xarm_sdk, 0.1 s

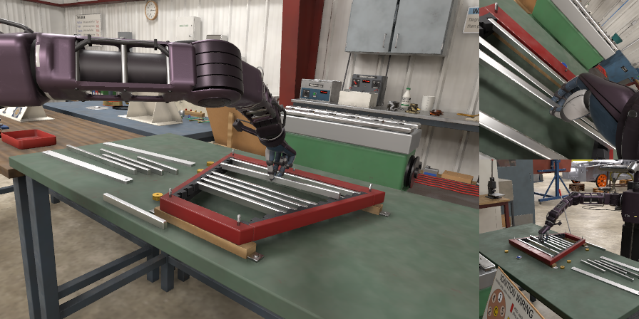R 603 -438 67, 1 2 -100, 95 -30 0, 7, tips 12 30 105, 20 49 106, 5 50 105, -9 36 47, -18 36 42. Base. Camera -213 -643 335, 90 34 -27, 37 -93 7
arm.set_servo_cartesian([602.8, -438.1, 66.6, 179.8, -1.2, 72.7])
arm.set_gripper_position(76)
arm.move_thumb(12.4, 29.7, 104.7)
arm.move_index(20.4, 48.8, 105.9)
arm.move_middle(5.2, 50.0, 104.9)
arm.move_ring(-8.5, 36.1, 46.8)
arm.move_little(-18.5, 35.5, 42.5)
base.move(0.0, 0.0, 0.0)

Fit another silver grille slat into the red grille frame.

arm.set_servo_cartesian([598.3, -436.8, 67.6, 179.8, -1.2, 72.7])
arm.set_gripper_position(0)
arm.move_thumb(14.8, 45.4, 99.5)
arm.move_index(18.5, 40.0, 103.0)
arm.move_middle(5.2, 44.1, 102.1)
arm.move_ring(-8.6, 36.4, 46.8)
arm.move_little(-18.2, 35.5, 42.4)
base.move(0.1, -0.1, 0.0)
